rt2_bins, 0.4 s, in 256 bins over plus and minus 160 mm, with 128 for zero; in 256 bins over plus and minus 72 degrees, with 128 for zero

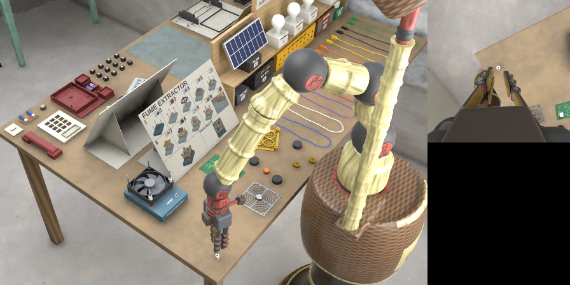R 305 415 891, 0 0 -100, 93 -38 0, 24. Base. Camera -302 1209 2323, 44 -56 -70, -79 -61 0

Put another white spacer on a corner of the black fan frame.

0 127 129 111 128 128 128 208 128 128 128
